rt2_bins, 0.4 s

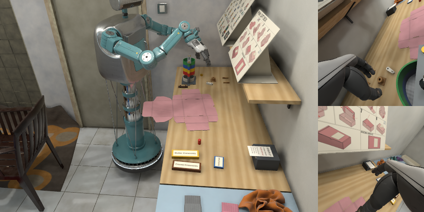R 612 -133 406, 22 21 -95, 72 -69 2, 96, tips 15 -17 120, 21 110 123, 4 111 122. L 474 432 193, 2 -1 -100, -94 34 -2, 41, tips 15 -18 125, 23 -73 126, 6 -74 125. Base. Camera 935 -1541 988, -35 78 -53, 92 38 -5

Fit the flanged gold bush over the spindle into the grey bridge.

0 128 128 128 128 128 128 0 128 128 128 128 128 128 128 128 128 120 164 60 126 127 104 160 128 126 128 128 129 128 128 129 128 128 128 128
